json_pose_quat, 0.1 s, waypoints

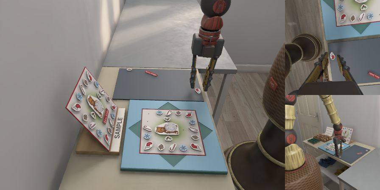R 497 64 46, 0 2 -100, 100 -3 0, 32. Camera 655 709 495, 6 -78 -63, -100 -8 0
{"arm": {"position": [0.497, 0.064, 0.046], "rotation": [0.007, -0.716, -0.698, -0.004], "gripper": 0.032}}

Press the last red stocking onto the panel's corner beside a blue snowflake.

{"arm": {"position": [0.497, 0.064, 0.044], "rotation": [0.006, -0.717, -0.698, -0.003]}}
